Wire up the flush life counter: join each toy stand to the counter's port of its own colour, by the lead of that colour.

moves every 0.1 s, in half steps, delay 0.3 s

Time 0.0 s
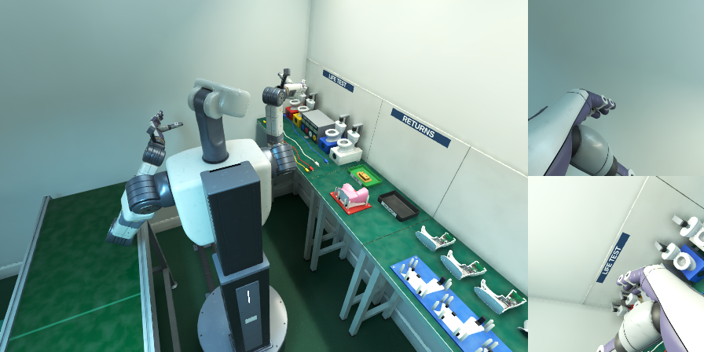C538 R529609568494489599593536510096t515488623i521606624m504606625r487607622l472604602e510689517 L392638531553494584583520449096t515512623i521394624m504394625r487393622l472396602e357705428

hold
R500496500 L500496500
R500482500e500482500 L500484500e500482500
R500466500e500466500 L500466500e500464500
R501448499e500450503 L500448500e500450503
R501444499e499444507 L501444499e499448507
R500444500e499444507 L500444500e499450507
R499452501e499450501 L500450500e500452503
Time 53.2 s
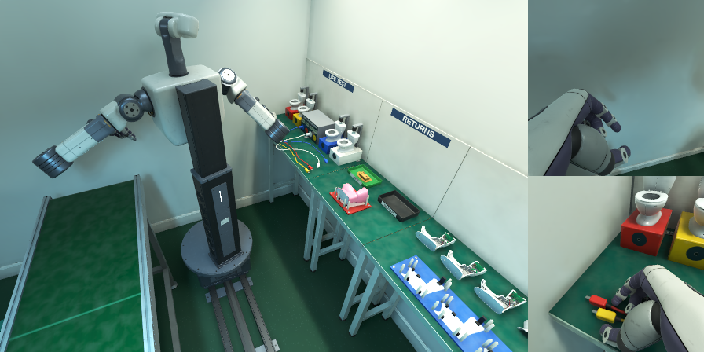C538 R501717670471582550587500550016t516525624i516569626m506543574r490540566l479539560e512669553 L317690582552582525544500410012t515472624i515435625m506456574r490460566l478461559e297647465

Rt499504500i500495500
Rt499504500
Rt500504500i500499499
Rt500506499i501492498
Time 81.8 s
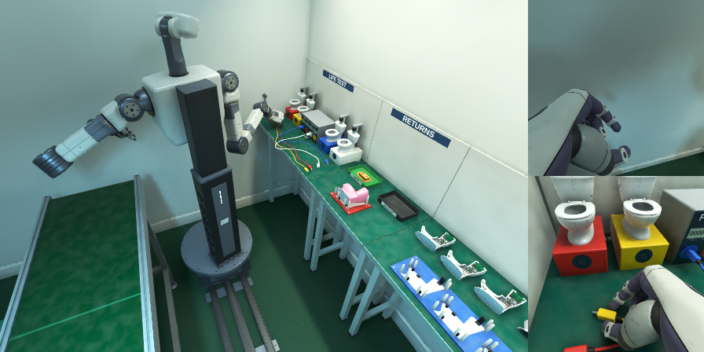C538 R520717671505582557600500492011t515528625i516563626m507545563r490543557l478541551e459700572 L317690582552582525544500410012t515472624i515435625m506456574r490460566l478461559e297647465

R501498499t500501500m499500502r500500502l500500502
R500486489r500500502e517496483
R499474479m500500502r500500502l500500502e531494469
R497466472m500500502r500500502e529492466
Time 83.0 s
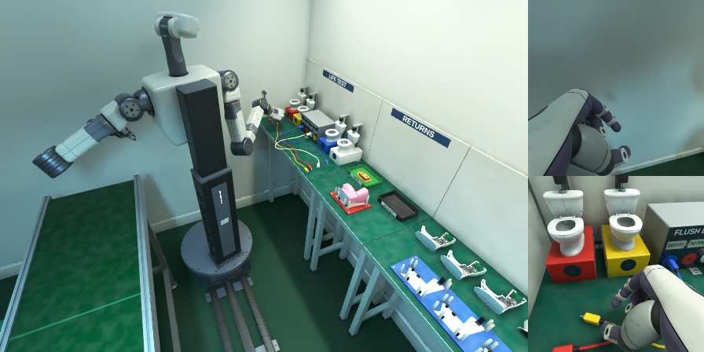C538 R519709664505582557600500492012t515528624i515566625m506543574r490540566l479539560e466698564 L317690582552582525544500410012t515472624i515435625m506456574r490460566l478461559e297647465

R501502507
R504504524500496500500
R504514535501494499500
R504530535500492500500
R501540524500494500500
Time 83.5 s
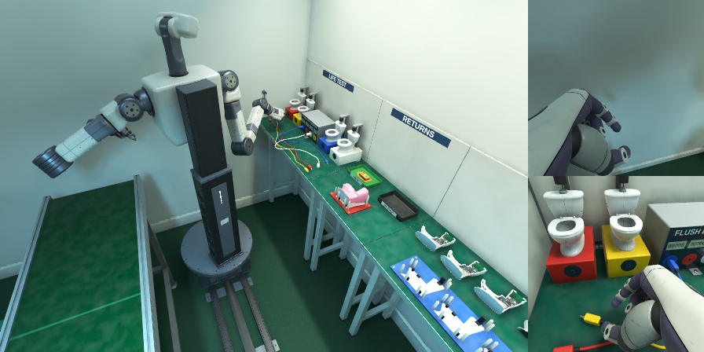C538 R519709665505582557600500492012t515528624i515566625m506543574r490540566l479539560e467697564 L317690582552582525544500410012t515472624i515435625m506456574r490460566l478461559e297647465

R501536513501496501500
R500526503
R500516500
R501510499
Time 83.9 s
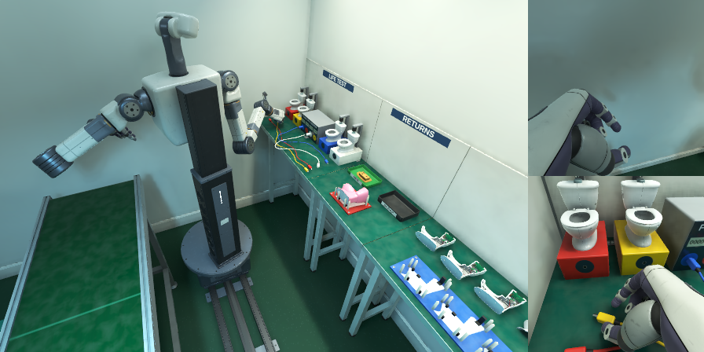C538 R520714671502582557600500497012t515528624i515566625m506543574r490540566l479539560e468698568 L317690582552582525544500410012t515472624i515435625m506456574r490460566l478461559e297647465

R500504500
hold
hold
Rt499505500i500495500
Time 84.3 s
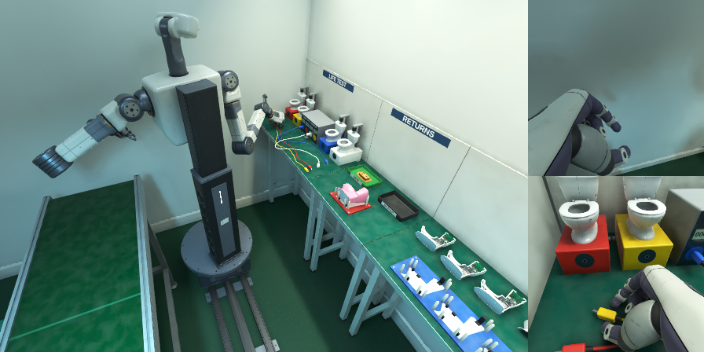C538 R520717671501582558600500497012t515528624i515566625m506543574r490540566l479539560e467698567 L317690582552582525544500410012t515472624i515435625m506456574r490460566l478461559e297647465

hold
Rt500505500i501494500
Rt500505500i501494500
Rt500505500i501494500
Rt499505500i500494500
Rt500506498i501494498
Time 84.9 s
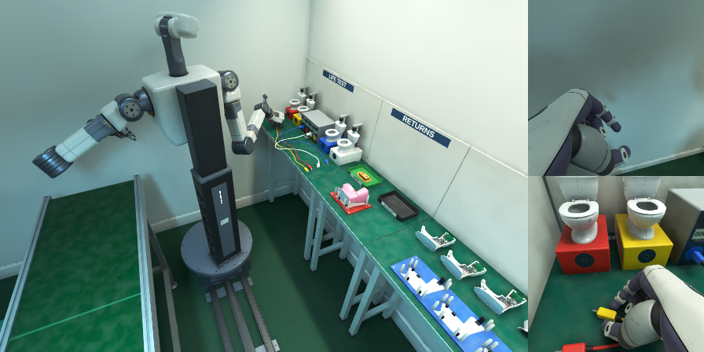C538 R520717671501582558600500497006t516532625i515562626m506543574r490540566l479539560e467698567 L317690582552582525544500410012t515472624i515435625m506456574r490460566l478461559e297647465

Rt501516494i503484493m500500497r500500497l500500498
Rt502524490i505477489l500500497
Rt501516494i502486494m500500497r500500497
Rt500512496i502489496m500500497r500500497l501500497
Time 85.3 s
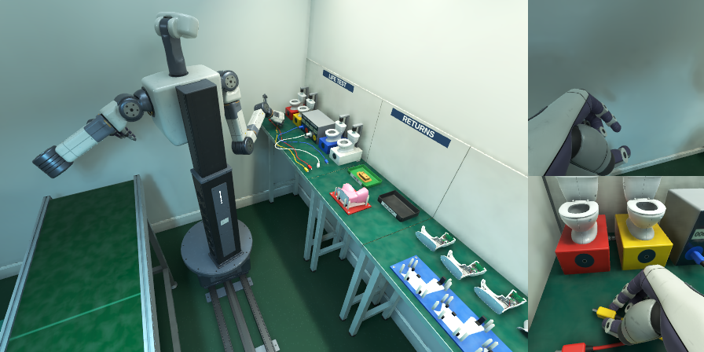C538 R520717671501582558600500497002t516533625i516558626m506543574r490540566l479539560e467698567 L317690582552582525544500410012t515472624i515435625m506456574r490460566l478461559e297647465

Rm500500497r500500497
R500492500m500500497r500500497l501501498
R501478499m500500497r500500497l500500498
R503466497500506500500e506500509
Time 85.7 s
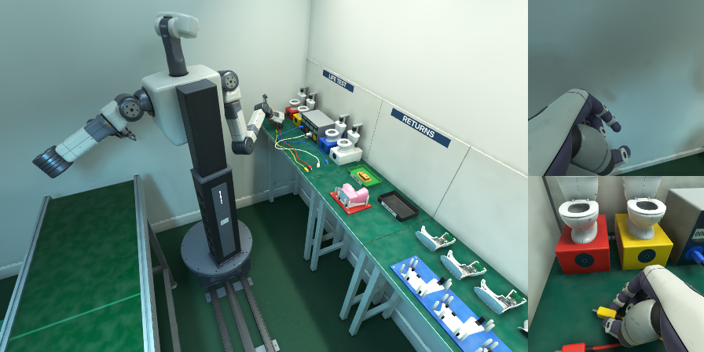C538 R520717671502582558600500497001t516534624i516557625m506544570r490540562l479539556e467698567 L317690582552582525544500410012t515472624i515435625m506456574r490460566l478461559e297647465

R503460494503518503500m500500497r500501497l500500498e491504523
R503462489506534506500e473510538
R504466484506546509500m500500497e457512551
R506470480507554510500t501513495i502487495m500501498r499501499l500501499e451510559
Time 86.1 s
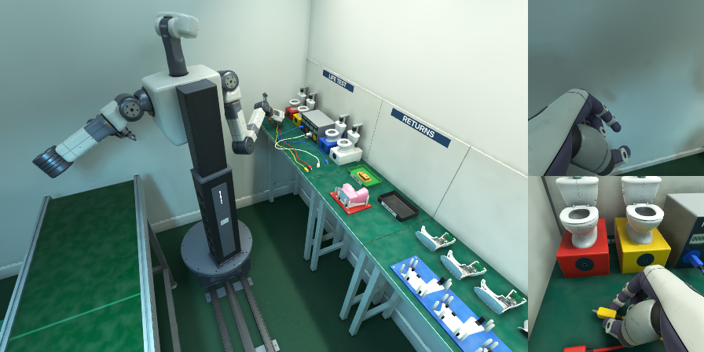C538 R520714671502582558600500496001t515534624i516557625m506544567r491540559l479539554e468698568 L317690582552582525544500410012t515472624i515435625m506456574r490460566l478461559e297647465

R510476476507554510500t502516495i503485494m500501498
R514484472507556510500t502519493i503482492r499501499l500501499
R517490469506554511500t502521492i503480491r500502499l500501499
R519496470507556513500t502524491i504478490
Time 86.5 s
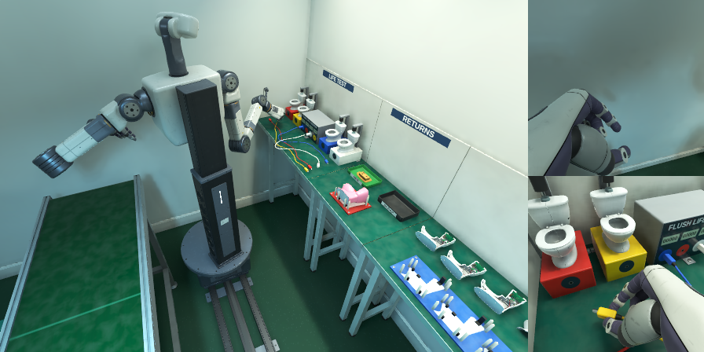C538 R521707668514580559595506469001t515534624i516557625m507544564r490541557l479540552e461700576 L317690582552582525544500410012t515472624i515435625m506456574r490460566l478461559e297647465

R520502472507554510500t502522492i503480491e480494554
R523508475507556510500t503519493i500482492e488492554
R526512478507554510500t505510497i498489496
R526514483507550510500t507510497i497488495
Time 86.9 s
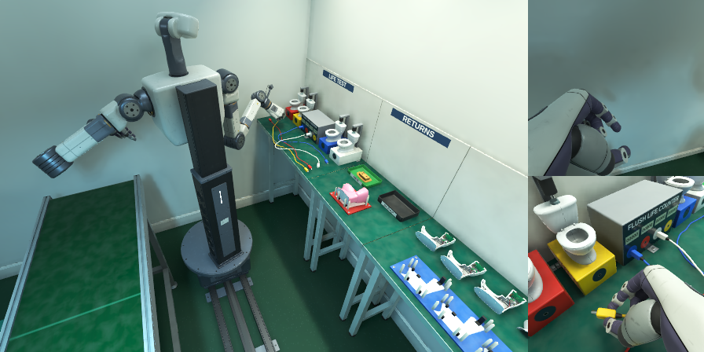C538 R525705662529579555577515438001t514535624i519557625m507545563r490543556l478542551e453700587 L317690582552582525544500410012t515472624i515435625m506456574r490460566l478461559e297647465

R523516492506542509500i501488496
R521518496503530506500
R521520499500516503500
R517516500500506500500
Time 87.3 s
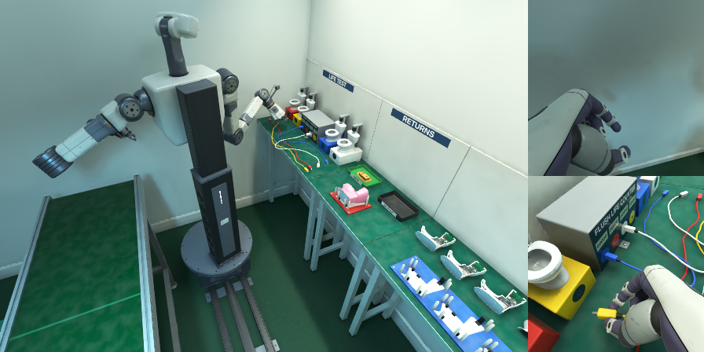C538 R530707657542579546549523416001t515535624i516558625m507545563r490543556l478542551e451698598 L317690582552582525544500410012t515472624i515435625m506456574r490460566l478461559e297647465

R510508501
Rt500511497
hold
hold
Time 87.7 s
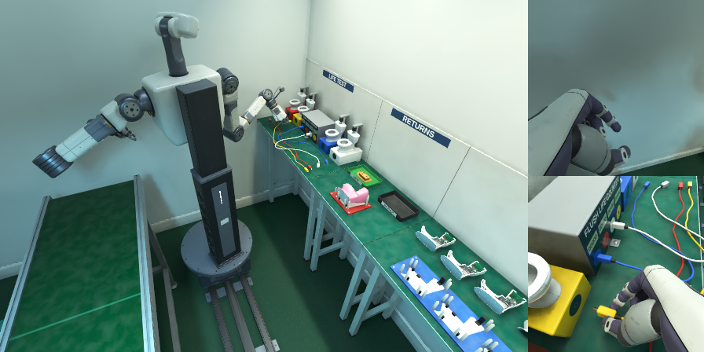C538 R534710657546579540536525410001t517535624i516558626m507545563r490543556l478542551e452697603 L317690582552582525544500410012t515472624i515435625m506456574r490460566l478461559e297647465

R507504504500500503500
R515506510
R521504513499502504500
R520502511499502504500
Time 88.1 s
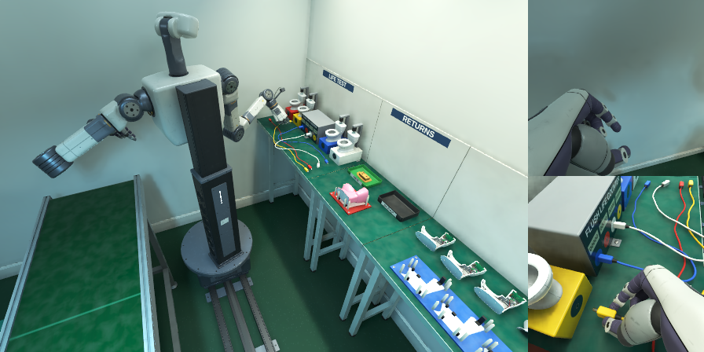C538 R535710657546579541536525410002t517534624i516558626m507545563r490543556l478542551e452697603 L317690582552582525544500410012t515472624i515435625m506456574r490460566l478461559e297647465

R517500509
R514502506
R511500503
R507500501
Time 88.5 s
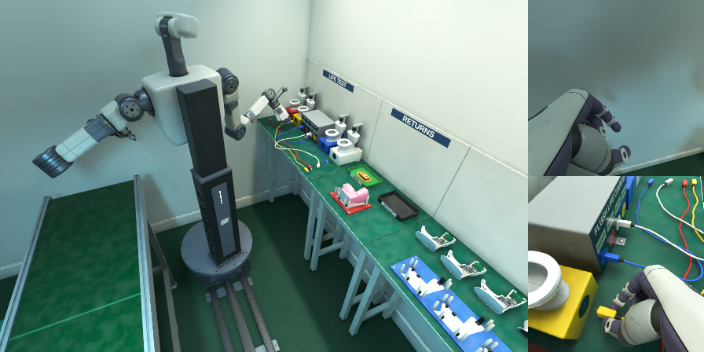C538 R538711659544580540534526410002t517535624i516558626m507545563r490543556l478542551e455696606 L317690582552582525544500410012t515472624i515435625m506456574r490460566l478461559e297647465

R506500503
R506500503
R506500503500502500500
R508500503500504500500t501514495i502485494
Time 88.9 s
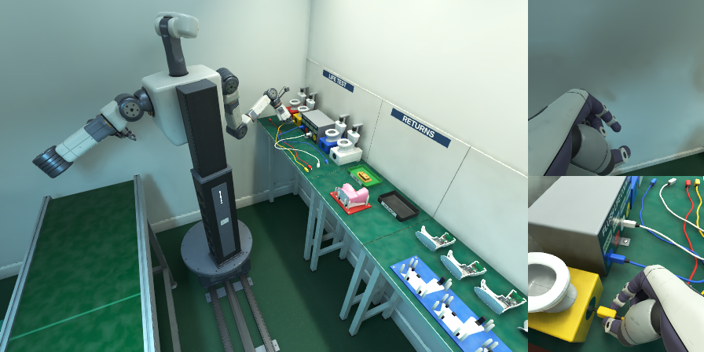C538 R540711660544580540534526410002t517535624i516558626m507545563r490543556l478542551e456695608 L317690582552582525544500410012t515472624i515435625m506456574r490460566l478461559e297647465

R510500504500508503500t502517494i503483493
R510500507500512503500t503520493i504480492
R510500507t504522491i504478490
Rt506524490i503475488e510498504
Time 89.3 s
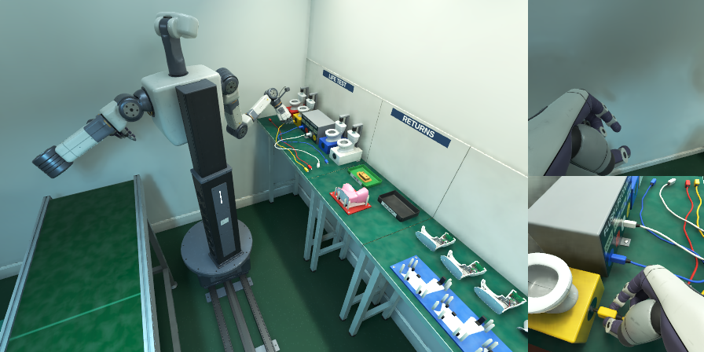C538 R541711660544581539533526409001t515535624i516558625m507545563r490543556l478542551e457695608 L316690582552582525544500410012t515472624i515435625m506456574r490460566l478461559e297647465

Rt506524490i500474487
hold
hold
R490500496500492497500t509516495i502482493m500501499
